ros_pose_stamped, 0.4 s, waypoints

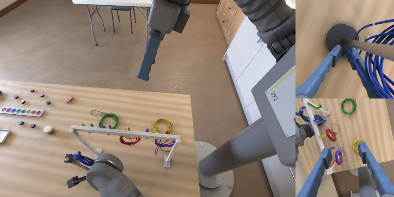R 543 0 458, 26 6 -96, -11 -99 -9, 60. L 714 220 46, 34 -10 -93, 24 -95 19, 16. Camera 506 287 707, 7 -58 -81, -99 -12 0
right_pose: {position: {x: 0.5427, y: -0.0003, z: 0.4580}, orientation: {x: -0.989, y: 0.063, z: -0.131, w: 0.038}}
right_gripper: {position: 0.0598}
left_pose: {position: {x: 0.7141, y: 0.2204, z: 0.0457}, orientation: {x: 0.974, y: 0.135, z: 0.167, w: 0.073}}
left_gripper: {position: 0.0158}

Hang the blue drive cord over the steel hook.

right_pose: {position: {x: 0.5426, y: -0.0003, z: 0.4579}, orientation: {x: -0.989, y: 0.063, z: -0.131, w: 0.038}}
left_pose: {position: {x: 0.7151, y: 0.2201, z: 0.0403}, orientation: {x: 0.974, y: 0.135, z: 0.167, w: 0.072}}
